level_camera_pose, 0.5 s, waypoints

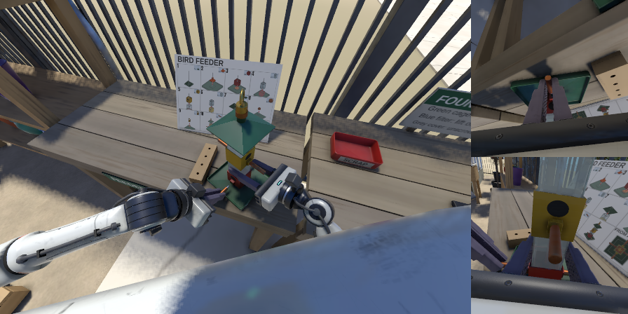R 12 444 294, -71 24 66, 68 0 74, 52. L -54 505 219, 43 77 46, -73 0 68, 11. Base. Head -12 54. Camera 541, 0 81 59, 100 0 0
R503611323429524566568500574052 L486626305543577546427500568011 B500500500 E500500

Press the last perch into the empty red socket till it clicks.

R503611323429524566568500574045 L487626306542579545426500568000 E499499
